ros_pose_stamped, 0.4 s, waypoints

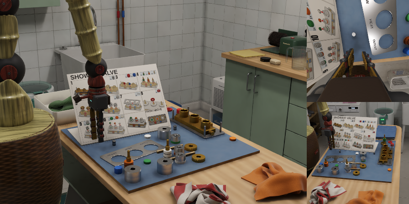R 358 10 72, 0 0 -100, 3 -100 0, 29. Base. Camera -146 -1507 755, 42 85 -32, 90 -44 1
pose: {position: {x: 0.3582, y: 0.0098, z: 0.0723}, orientation: {x: 1.000, y: 0.014, z: 0.002, w: 0.001}}
gripper: {position: 0.0290}
base: {forward: 0.0000, left: 0.0000, turn_left: 0.000}

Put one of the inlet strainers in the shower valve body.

pose: {position: {x: 0.4082, y: 0.0208, z: 0.0811}, orientation: {x: 1.000, y: 0.030, z: 0.001, w: 0.002}}
base: {forward: 0.0002, left: 0.0000, turn_left: 0.000}
